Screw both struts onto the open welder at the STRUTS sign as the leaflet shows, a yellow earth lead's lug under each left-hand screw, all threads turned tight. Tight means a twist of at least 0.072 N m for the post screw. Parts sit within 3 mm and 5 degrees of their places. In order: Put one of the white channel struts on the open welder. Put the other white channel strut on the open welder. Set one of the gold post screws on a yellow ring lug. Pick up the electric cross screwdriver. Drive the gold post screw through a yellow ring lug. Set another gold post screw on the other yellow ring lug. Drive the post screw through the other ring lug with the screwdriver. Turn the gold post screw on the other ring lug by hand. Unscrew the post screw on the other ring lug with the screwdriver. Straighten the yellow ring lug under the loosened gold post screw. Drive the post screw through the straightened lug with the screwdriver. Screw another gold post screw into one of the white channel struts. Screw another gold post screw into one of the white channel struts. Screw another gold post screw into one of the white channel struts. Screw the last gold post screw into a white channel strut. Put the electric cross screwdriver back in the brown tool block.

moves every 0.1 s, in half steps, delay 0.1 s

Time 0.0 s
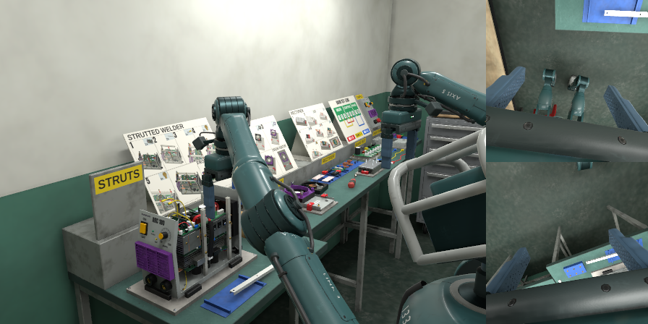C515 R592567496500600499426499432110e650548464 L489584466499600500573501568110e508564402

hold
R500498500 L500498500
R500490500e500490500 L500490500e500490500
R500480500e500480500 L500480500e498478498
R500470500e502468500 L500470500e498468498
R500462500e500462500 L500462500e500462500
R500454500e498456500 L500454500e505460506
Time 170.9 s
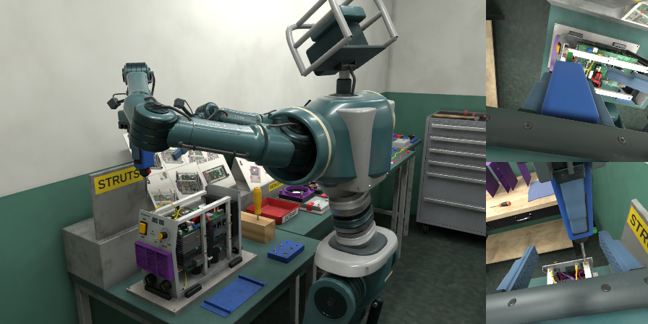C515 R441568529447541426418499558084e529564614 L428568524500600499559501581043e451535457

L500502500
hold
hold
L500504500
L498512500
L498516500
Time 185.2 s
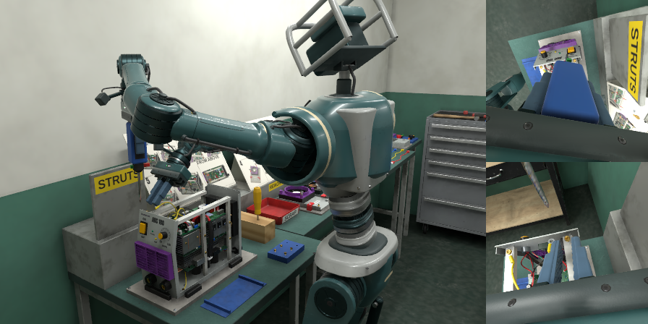C515 R431602527455565438419499558014e522569598 L426562517499600497450503586043e454530453

L492498499504462500500
L492498501502462500500e502494500
L492496501502466500500e502492500
L492496501502472500500e502494500
L492498501502480500500
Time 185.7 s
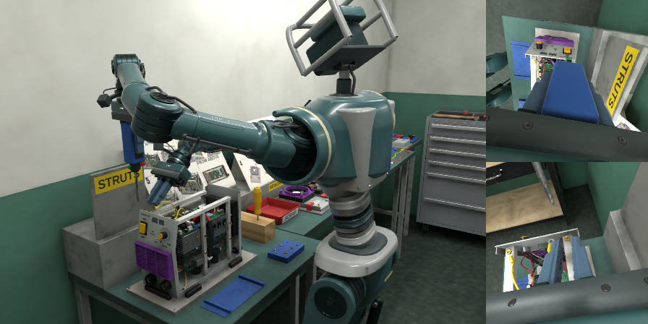C515 R431602527455565438419499558014e522569598 L424562517500600499424501565043e454529453

L494500501500488500500
L496498500500494502500
hold
hold
R498496496
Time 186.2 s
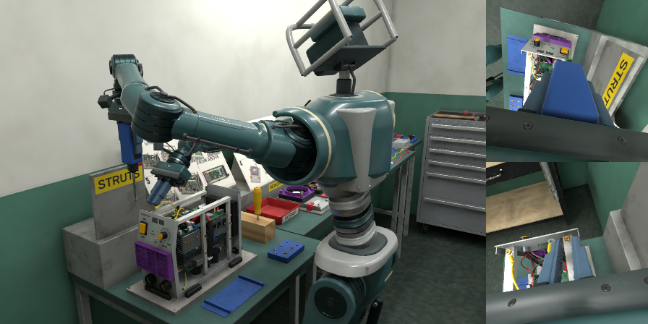C515 R431602527455565438419499558014e522569598 L422562517500600500419500559043e454529453

R495492492500502500500
R491494487500506500500
R488498485500510500500
R488504483500512500500
R488506485500512500500
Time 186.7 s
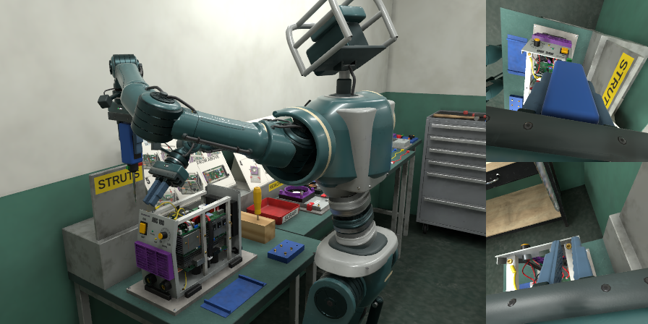C515 R429601524452565441422499562014e521567595 L422562517500600500419500559043e454529453

R493510491
R496512496500504500500
R500514498
R500512498
R500508500
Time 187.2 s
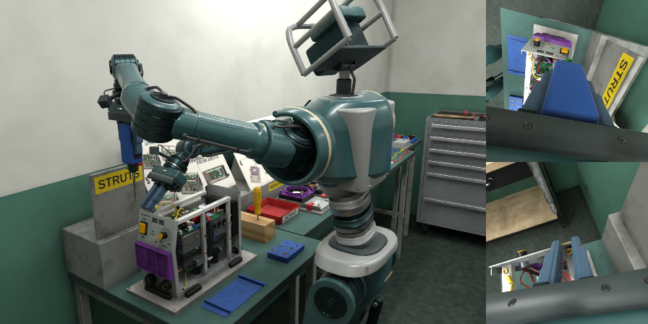C515 R428604522450565443425499566014e520568593 L422562517500600500419500559043e454529453

R500506500
hold
hold
hold
R500500500500500500486
hold
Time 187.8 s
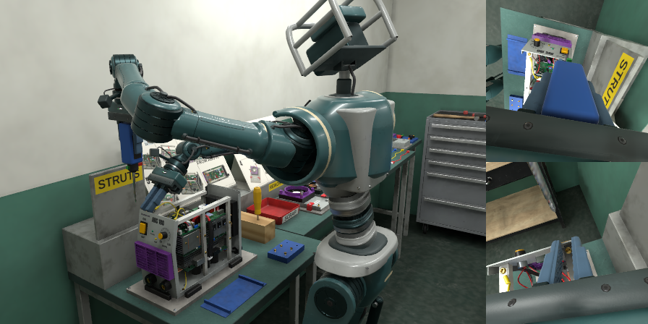C515 R428605522449565443425499566014e520568593 L422562517500600500419500559043e454529453

hold
hold
hold
R502498500500498500500
R502498500500496500500
R500498500500492500500
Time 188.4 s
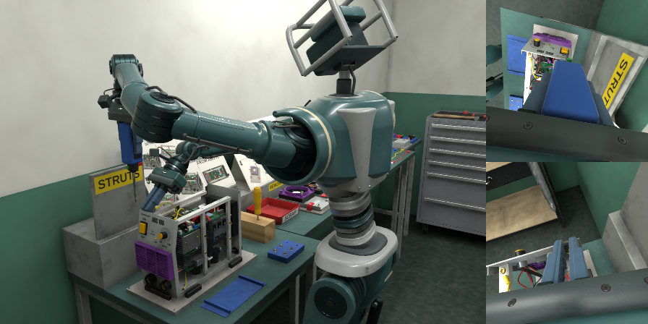C515 R428605522450565443424499565008e520568593 L422562517500600500419500559043e454529453

R500498498500484500500
R502498498500480500500
R502500500500478500500
R502500500500480500500
R502498500500484500500
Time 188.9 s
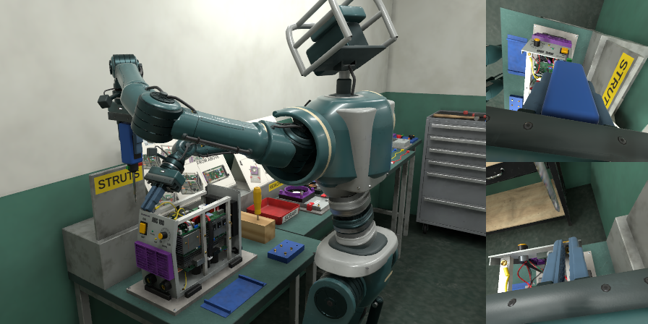C515 R428605522458565436416499554008e519569589 L422562517500600500419500559043e454529453

hold
R500498500500496500500
hold
hold
hold
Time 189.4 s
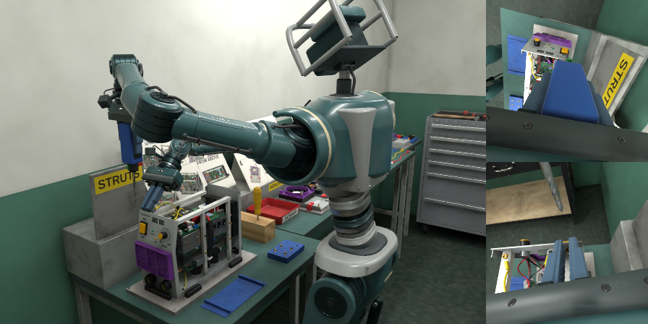C515 R428604522464565433412499547008e519569585 L422562517500600500419500559043e454529453

hold
R500496500
R500490500
R500486500500502500500
R500486502500506500500
R498488504500510500500
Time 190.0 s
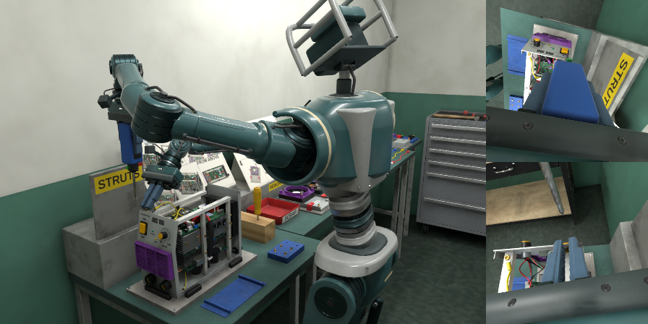C515 R428603522463565433412499548008e518568586 L422562517500600500419500559043e454529453

R496488504500514500500
R496488504500514500500
R496490502500512502500
hold
R500498502500502500500
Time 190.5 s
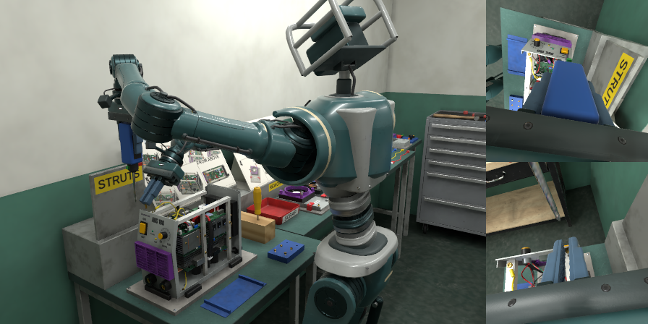C515 R427600523456565438418499557008e519567590 L422562517500600500419500559043e454529453

hold
hold
hold
R508500495
R515498488
R525498484
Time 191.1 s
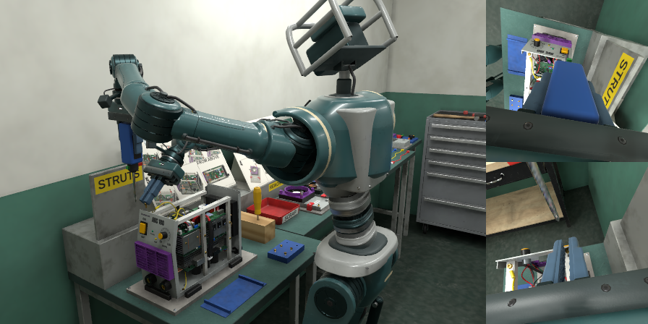C515 R427600522455565438418499558008e519566591 L422562517500600500419500559043e454529453

R528498481
R523500486
R513500491
R504504498
R502506500
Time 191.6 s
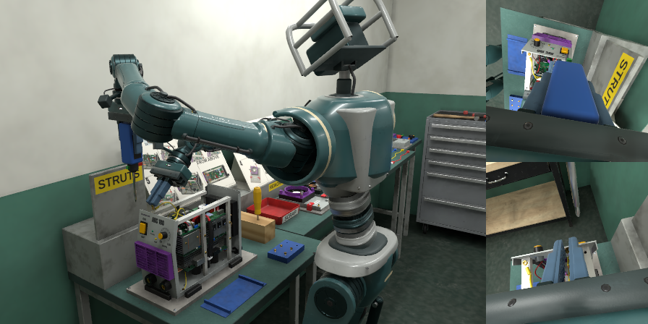C515 R433600519455565438419499558008e521566595 L422562517500600500419500559043e454529453

R500510500
R500510500
R500510498
R502508500
R502506500
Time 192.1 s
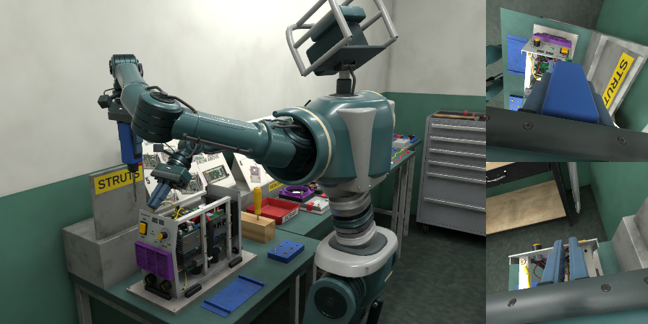C515 R433602519456565438418499558008e521568595 L422562517500600500419500559043e454529453

R500504502
R500502500
hold
hold
R500500500500500500510
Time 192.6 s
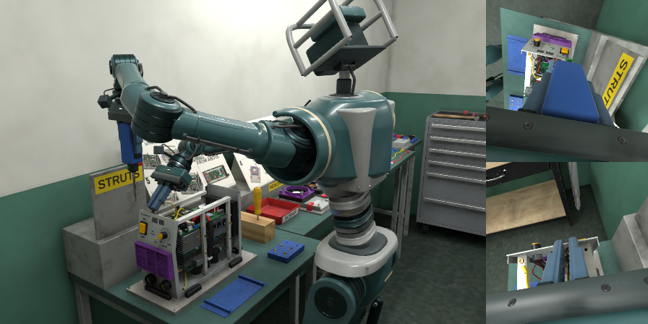C515 R433603519456565438418499558008e521568595 L422562517500600500419500559043e454529453

R500500500500500500509
hold
hold
R502498502 L498498496
R502496504502502498500 L493498489
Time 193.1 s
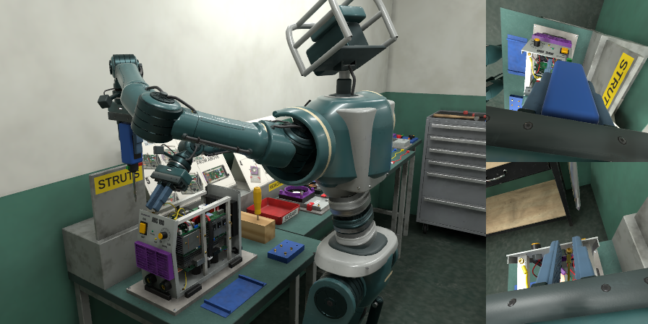C515 R433603519456565438418499558017e521568595 L422562517500600500419500559043e454529453

R503496506506504495500 L488498483500500498500
R504496504511506493500 L486498481
R506498503515508488500 L488498485
R507498507519512484500
R507500507520514482500 L500496498
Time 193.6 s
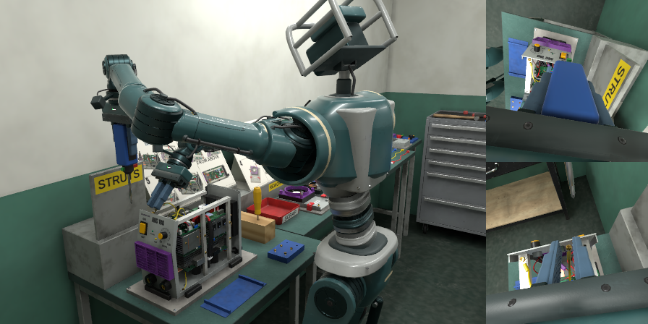C515 R434602520457571445421499561017e520564594 L420562513501600500419501559043e455530451

R507500505518512482500
R505500506515510486500
R504498504511508491500
R504498502508504495500
hold
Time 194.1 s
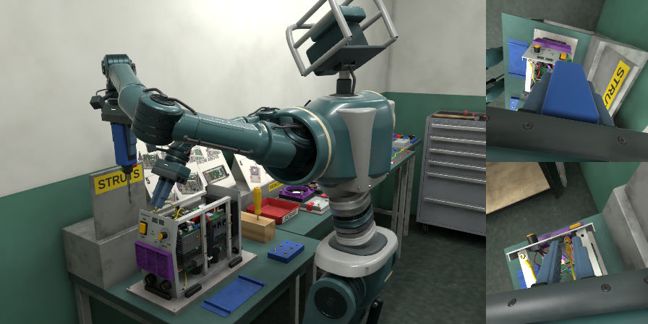C515 R435602522462584461428499569017e517556588 L420562513501600500419501559043e455530451

hold
hold
R498502498500498500500
R498506498502496498500
R500506498502494498500
R500506498502494498500
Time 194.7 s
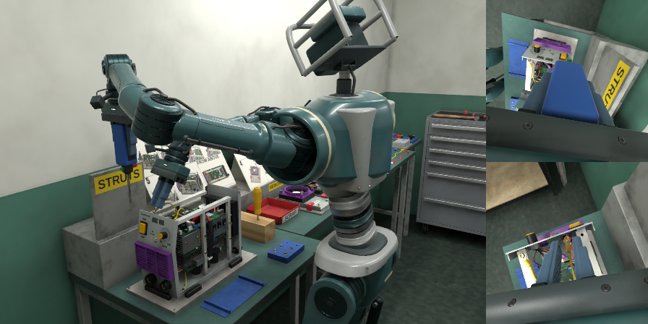C515 R435603522463585462427499569017e517556586 L420562513501600500419501559043e455530451

hold
hold
hold
R500500500500500500483
hold
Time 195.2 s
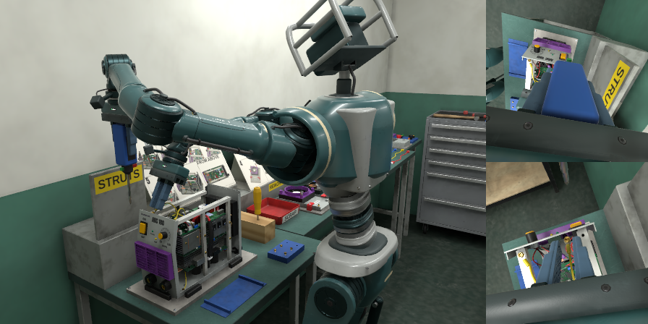C515 R435604521465586462425499567017e517556585 L420562513501600500419501559043e455530451

hold
hold
hold
hold
hold
hold
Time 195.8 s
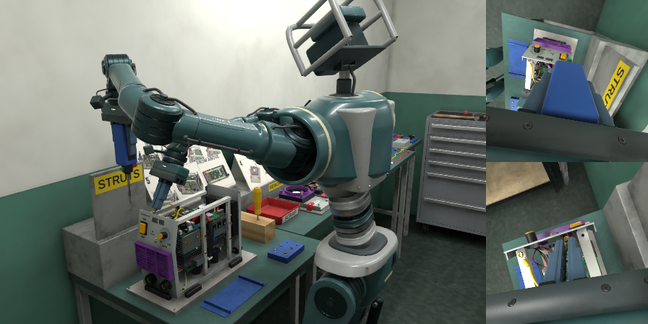C515 R435604521465586462425499567005e517556585 L420562513501600500419501559043e455530451

hold
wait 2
R500498502498504504500
R502494502495506509500
R500492504491510513500
R500492504490512517500
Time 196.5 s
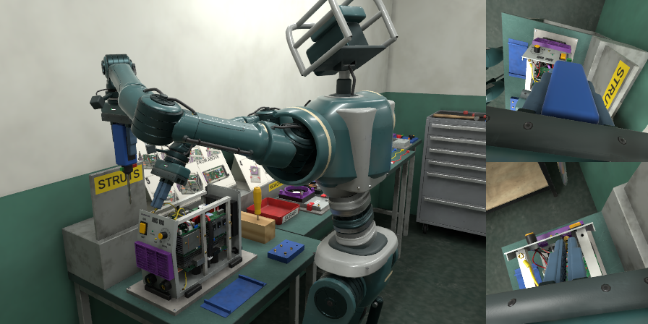C515 R435603522461583461427498569005e517556588 L420562513501600500419501559043e455530451

R498494504488514521500
R496496504488516521500
R493500507488516521500
R491502509490516523500 L502498502
R491504509490516523500 L507498507
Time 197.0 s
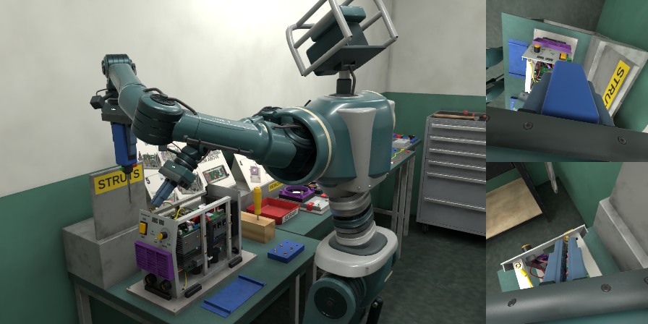C515 R434602523441570460438493578005e520557597 L420562513501600500419501559043e455530451

R493504507492514523500 L512498515
R493504507494514519500 L514498519
R494502505495512515500 L514498519
R496502504497508510500 L509498511
R498502502497504506500
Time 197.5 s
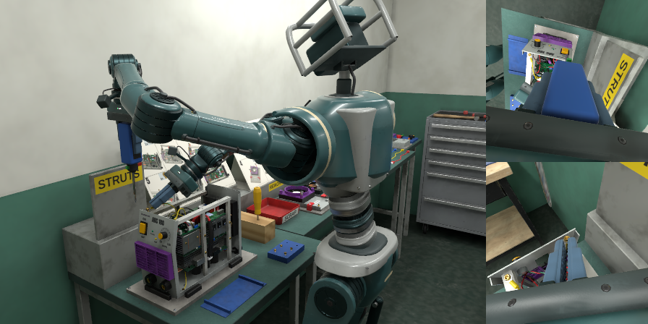C515 R432603525426556464450489586005e522563601 L422562517500600500419500559043e454529453

R498500502498502504500e500504500
R498500500
R500500500
hold
hold
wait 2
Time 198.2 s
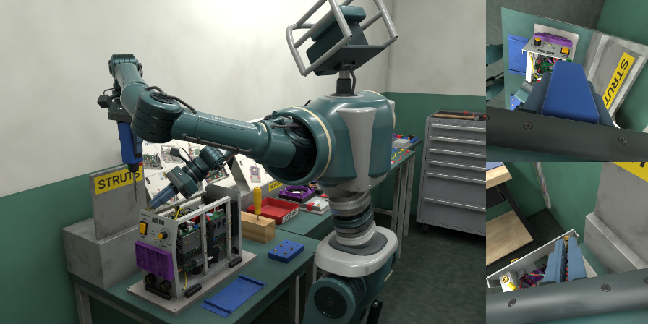C515 R432603525424554464451488586005e523564602 L423562517500600500419500559043e454529453

R500502500
R500504500
R500504500
R500504500
hold
R500502500
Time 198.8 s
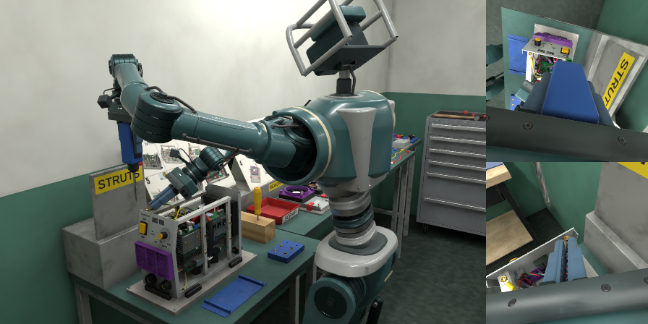C515 R432604525424554464451488586005e523565602 L423562517500600500419500559043e454529453

R500502500
R500504500
hold
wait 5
R500502500
hold
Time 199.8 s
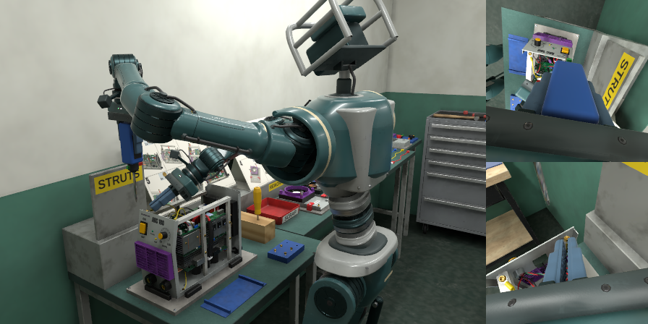C515 R432605525424554464451488586005e523565601 L423562517500600500419500559043e454529453

R500504500
R500504500
R500506500
hold
R502504500
